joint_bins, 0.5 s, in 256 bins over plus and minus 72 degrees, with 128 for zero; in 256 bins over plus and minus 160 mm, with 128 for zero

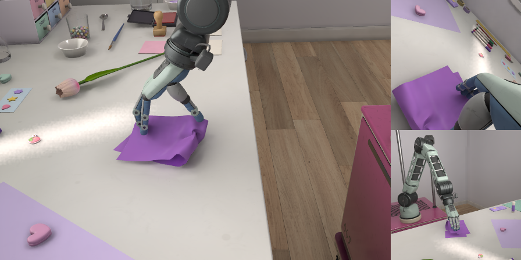R joints -46 22 -38 117 23 21 -8, 818 77 780, -20 -1 -98, 98 4 -20, 81, tips 13 -11 103, 18 89 104, 3 90 105, -10 90 102, -23 88 86. Camera 732 734 1182, 6 -84 -54, -100 -4 -4

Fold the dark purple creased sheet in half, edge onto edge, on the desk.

134 130 134 129 132 124 124 255 128 128 128 128 128 128 128 128 128 128 128 128 128 128 128
